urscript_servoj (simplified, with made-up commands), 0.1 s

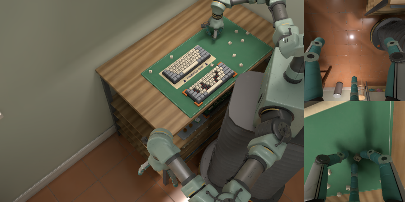R joints 93 79 -113 92 -114 83 -117, 399 -544 28, 0 0 -100, 27 -96 0, 33, tips 0 -24 146, 22 12 146, -21 12 146. L joints 120 74 -105 108 -122 125 -100, 402 432 245, 0 0 -100, 0 -100 0, 142, tips 0 82 147, 71 -41 147, -71 -41 147. Torso joints 344. Base. Camera 257 825 1386, 21 -50 -84, -94 -34 -4
right: servoj([1.6242, 1.3827, -1.9768, 1.6024, -1.9895, 1.4448, -2.0371])
right: rq_move(196)
right: set_thumb([0.000, -0.024, 0.146])
right: set_index([0.022, 0.012, 0.146])
right: set_middle([-0.021, 0.012, 0.146])
left: servoj([2.0900, 1.2886, -1.8331, 1.8771, -2.1307, 2.1840, -1.7480])
left: rq_move(0)
left: set_thumb([0.000, 0.082, 0.147])
left: set_index([0.071, -0.041, 0.147])
left: set_middle([-0.071, -0.041, 0.147])
set_torso([0.344])
set_base([0.000, 0.000, 0.0000])

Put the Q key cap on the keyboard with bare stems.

right: servoj([1.6057, 1.3757, -1.9779, 1.5900, -1.9796, 1.4198, -2.0339])
right: rq_move(210)
right: set_thumb([0.000, -0.019, 0.146])
right: set_index([0.018, 0.010, 0.146])
right: set_middle([-0.017, 0.010, 0.146])
set_base([0.000, 0.000, 0.0002])
